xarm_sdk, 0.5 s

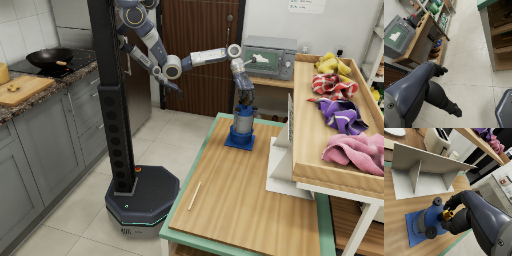R 593 -214 1047, 0 0 -100, 48 -88 0, 24, tips 14 26 125, 24 66 126, 6 65 126, -10 40 58, -22 40 52. L 191 289 797, 0 0 -100, -96 -29 0, 96, tips 15 12 123, 21 -106 124, 4 -106 125, -13 -107 122, -28 -104 102. Base. Camera 370 -1439 1655, -2 85 -53, 100 4 2
right.set_servo_cartesian([592.8, -213.5, 1047.4, -179.9, -0.2, 28.6])
right.set_gripper_position(216)
right.move_thumb(13.9, 26.3, 124.6)
right.move_index(24.1, 66.3, 126.0)
right.move_middle(5.7, 65.1, 125.7)
right.move_ring(-9.9, 40.0, 57.6)
right.move_little(-21.8, 39.9, 52.4)
left.set_servo_cartesian([190.9, 289.1, 796.9, 180.0, -0.1, -72.9])
left.set_gripper_position(850)
left.move_thumb(15.0, 12.0, 123.1)
left.move_index(21.1, -105.7, 124.2)
left.move_middle(4.0, -106.2, 125.3)
left.move_ring(-12.6, -106.9, 121.5)
left.move_little(-28.2, -104.4, 102.2)
base.move(0.0, 0.0, 0.0)

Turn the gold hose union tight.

right.set_servo_cartesian([593.1, -213.6, 1047.6, -180.1, 0.3, 87.9])
right.set_gripper_position(281)
right.move_thumb(14.8, 23.4, 124.5)
right.move_index(24.1, 70.0, 126.0)
right.move_middle(5.6, 70.5, 125.8)
right.move_ring(-9.8, 40.9, 63.3)
right.move_little(-20.7, 38.7, 58.1)
left.set_servo_cartesian([190.7, 289.0, 796.9, 180.0, -0.1, -72.9])
base.move(0.1, 0.1, 0.0)
